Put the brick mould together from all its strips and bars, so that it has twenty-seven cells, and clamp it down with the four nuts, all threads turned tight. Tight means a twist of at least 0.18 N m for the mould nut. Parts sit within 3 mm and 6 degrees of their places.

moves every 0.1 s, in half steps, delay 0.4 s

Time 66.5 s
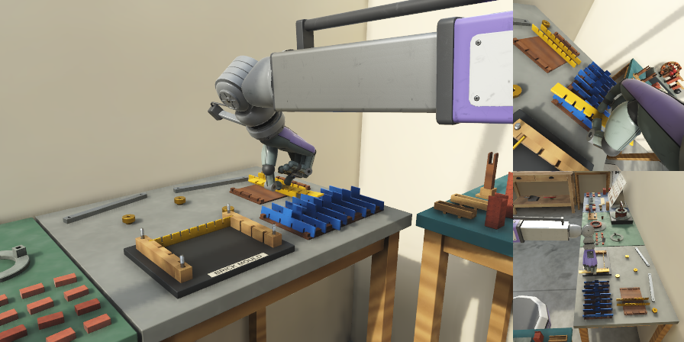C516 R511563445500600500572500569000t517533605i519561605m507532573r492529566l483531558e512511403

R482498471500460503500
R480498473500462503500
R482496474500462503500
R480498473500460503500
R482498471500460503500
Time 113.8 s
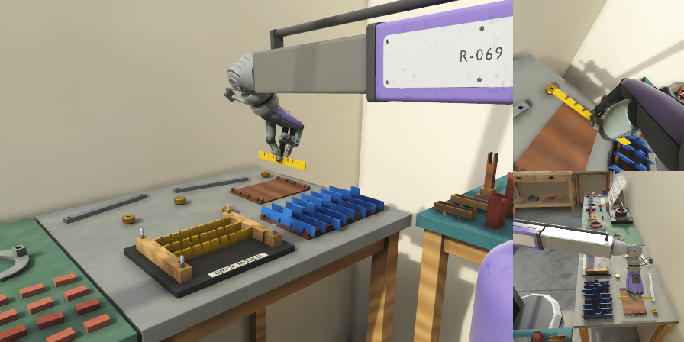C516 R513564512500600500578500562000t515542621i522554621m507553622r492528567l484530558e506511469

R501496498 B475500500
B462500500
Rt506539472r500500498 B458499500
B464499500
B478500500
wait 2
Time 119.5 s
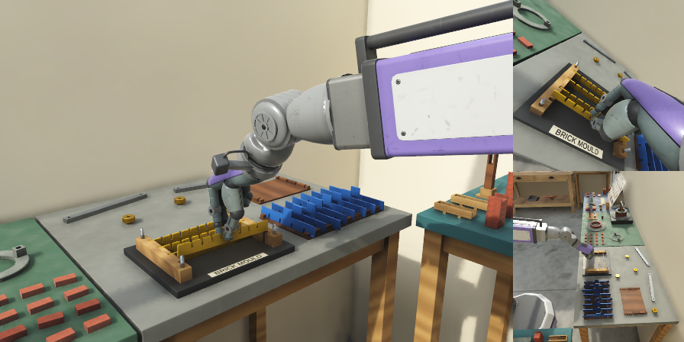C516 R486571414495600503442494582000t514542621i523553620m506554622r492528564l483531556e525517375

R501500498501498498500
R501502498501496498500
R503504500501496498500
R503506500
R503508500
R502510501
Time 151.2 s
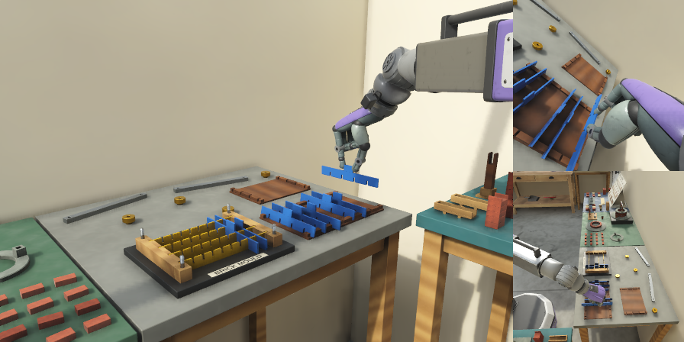C516 R548561479500600500437500577003t515529622i516563622m507531573r492528566l483531557e573508435

hold
R500498497t502512497i502490498
R487498488t501513496i502486497
R472498474
R450498457t501514496
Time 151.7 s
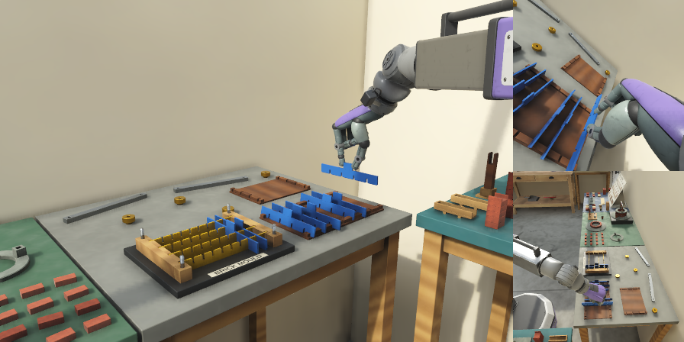C516 R547560479500600500437500577004t515530622i516564622m507533570r492528565l483531556e573507436

R432498444t501514496i501489498
R419498434t501512496i501491498
R417498430t501510497i501493499
R414498428t501509497i501495499m500500501
R413498429500502503500t501508498i500496499m500500502r500501499l500500503
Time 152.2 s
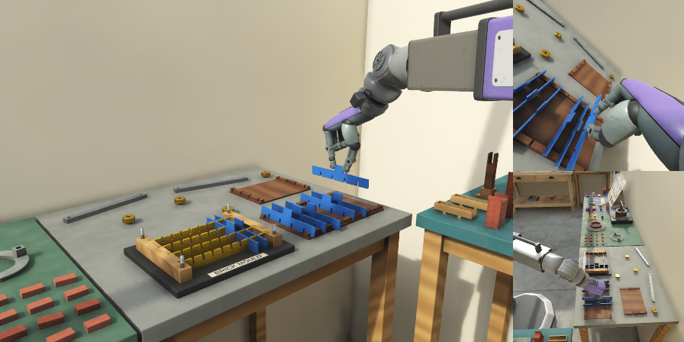C516 R540559473500600500437500577004t515529622i516563622m507533570r492529565l483531556e568507431

R415498431m500500503r500501500
R415498431t501511496i501491498
R416498429t502514495i502488497m501500500r499500498l501500501
R416498429499500502500t502514495i502487497m500500498l501500500
R414498428i502486497l501500499
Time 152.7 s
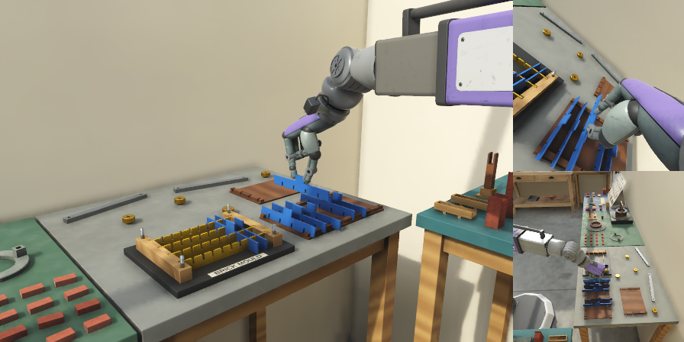C516 R517560456500600500437499578004t515529622i516564622m507533571r492529565l483531557e550507415

R416500432
R426510439t501513496m500500499r500500498
R440522450499500502500t501514496
R466530469
R488528489
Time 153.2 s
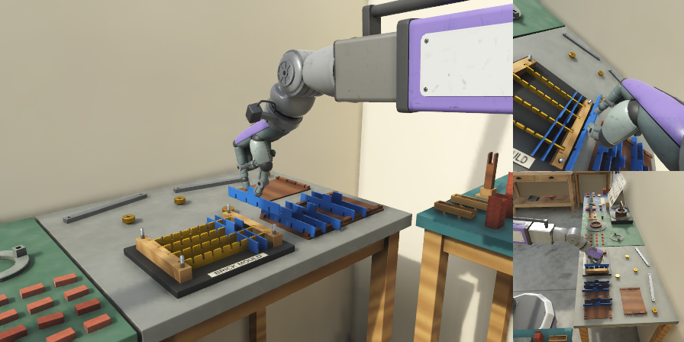C516 R494560437499600500438499578003t516530622i516564622m507533571r492529565l483531557e532507399

R501518498t501514496i502490498
R503508500t501513496i501492498
Rt501512497i501493499
Rt501511497
hold
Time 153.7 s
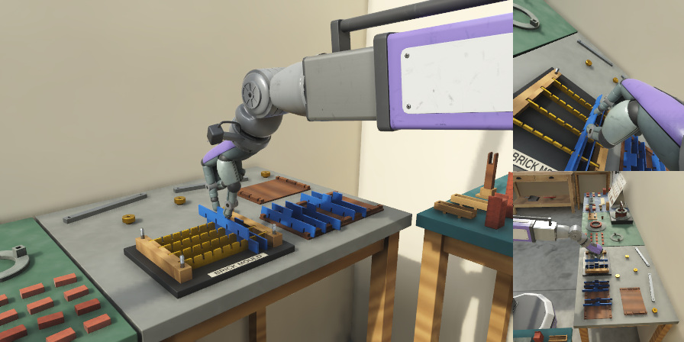C516 R483566429499600500438500578004t515529622i516562622m507533570r492529564l483531557e521512390

hold
hold
hold
R503498502
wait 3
R503504500
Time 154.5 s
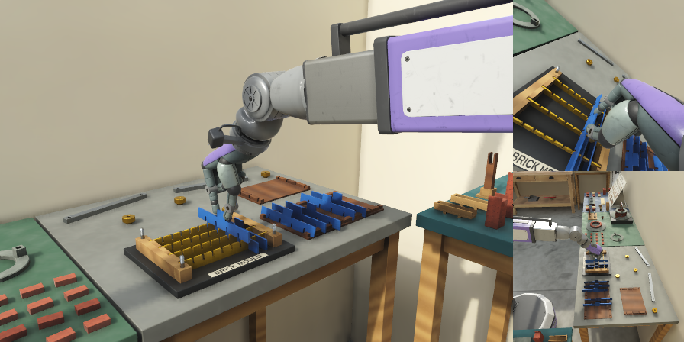C516 R483566429499600499438500578004t515529622i516563622m507533570r492529564l483531557e521513391

R503512500503498500500
R503516500
R503514500
R503510500
R501508498
R501510498
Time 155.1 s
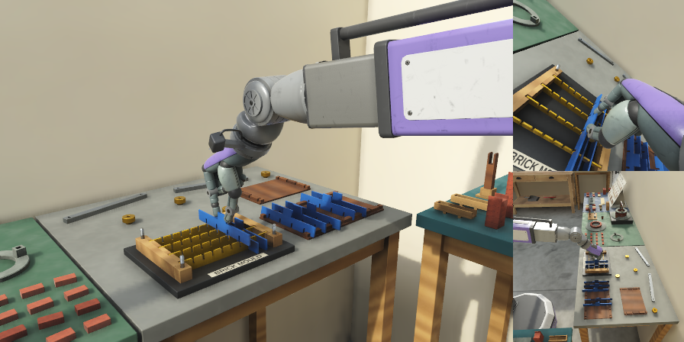C516 R484568429499600500437499578004t515529622i516563622m507533570r492529564l483531557e521514391

R502512501
R502508501
hold
hold
R503498500
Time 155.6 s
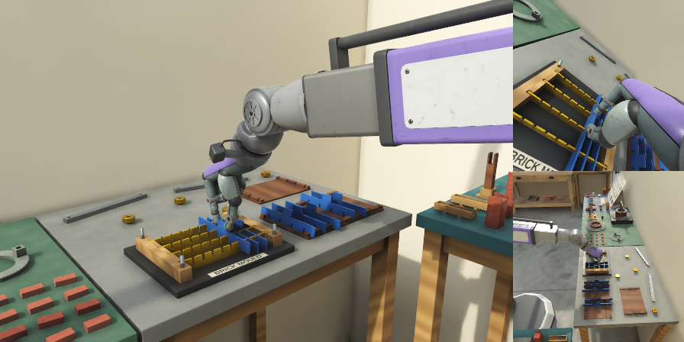C516 R484572429499600501437499578004t515529622i516563622m507533570r492529564l483531557e521517390

hold
hold
Rt500506498i500496499r500500499l500501500
R503496500t499500500i499500500r500500499l500500499
Rt500499500i500501500r500500501l500499500
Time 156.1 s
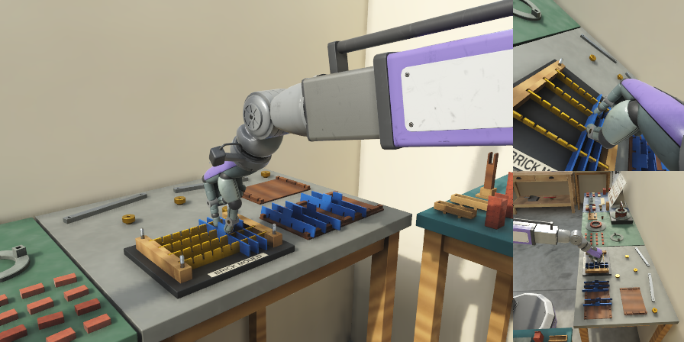C516 R483573429499600501437499578004t515529622i516563622m507533570r492529564l483531557e521518391

Rr500500501l500500501
Rt500499500i500501500
Rt500499500i500501500
Rt501495500i500505501m500500501
Rt500495500i499507501m500502505r499501504l500500505
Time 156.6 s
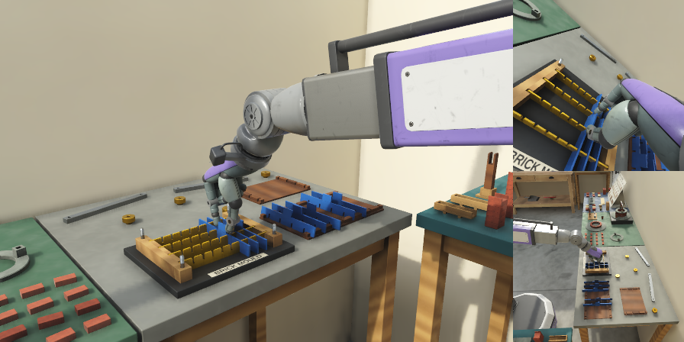C516 R484572429499600501437499578006t515527622i516564623m507533570r492529565l483530556e521518391

Rt500497499m499502510r499501506l501499507
Rt499500500m500501506l500500506
R503488500t500501500m499502509r500501503l500500506
R506472502m500501506r500501503l500502507
R521464516t500499500i500501500m500501506r500501503
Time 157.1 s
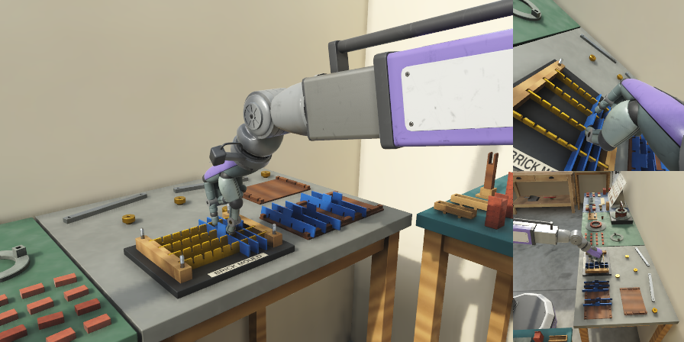C516 R484572429499600501437499578014t515522622i515570623m507534573r492530567l482531559e521518391

R544466535m500501504r500501503l500502504
R567474553r500500502
R580486563r500500502l500501502
R587496568498500499500
R587500571
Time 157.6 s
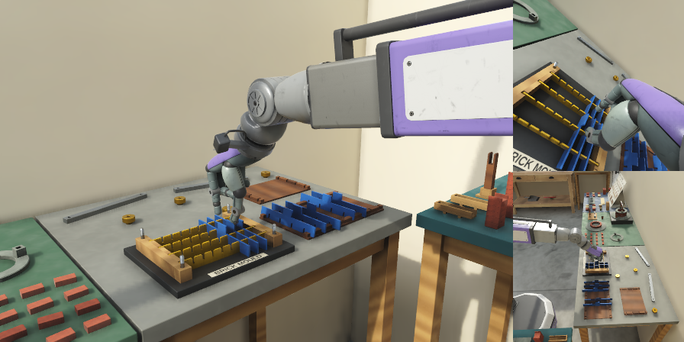C516 R486567431499600501437499578016t515523622i515572623m507535585r492531575l482531568e522515392

R585500569
R585498569
R587498568501500498500
R587498568
R582498564
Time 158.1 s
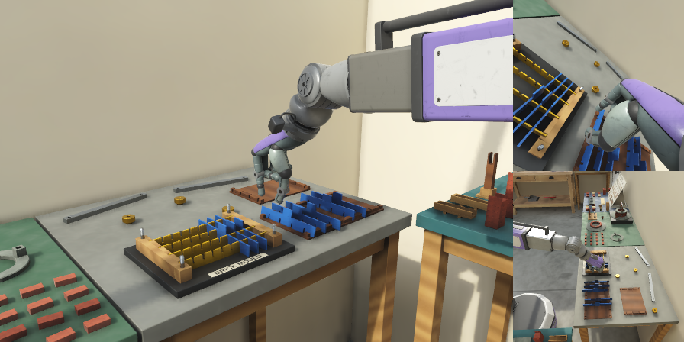C516 R505565446499600500437500578017t515522622i515572623m506536586r492532578l481532570e538512405

R576500562
R561504549
R540510530
R519510514
R508506506
